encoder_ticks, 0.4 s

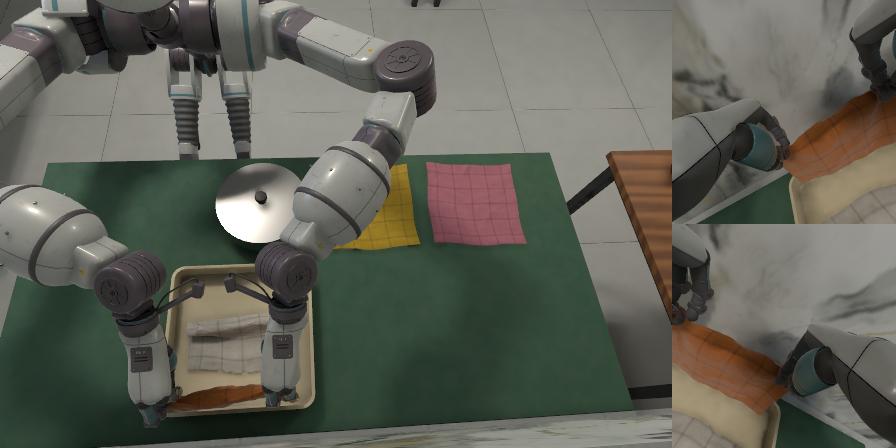R joints 141 19 -102 81 59 -65 74, 955 50 987, 20 1 -98, 98 -2 20, 0, tips 14 61 150, 28 57 153, 6 80 153. L joints -30 135 64 89 68 -47 56, 952 254 987, 21 0 -98, -98 2 -21, 0, tips 24 -65 149, 30 -84 154, 6 -52 150. Torso joints 290. Base. Camera 1025 309 1850, -42 8 -90, 8 100 5
3651,2264,882,2972,2724,1309,2888,0,14,61,150,28,57,153,6,80,153,1705,3580,2779,3066,2821,1508,2683,0,24,-65,149,30,-84,154,6,-52,150,290,0,0,2048

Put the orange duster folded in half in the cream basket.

3629,2260,877,2963,2700,1325,2898,0,24,83,140,29,41,145,6,73,151,1685,3586,2770,3056,2801,1529,2698,0,25,-80,141,30,-68,149,7,-51,149,288,0,0,2048
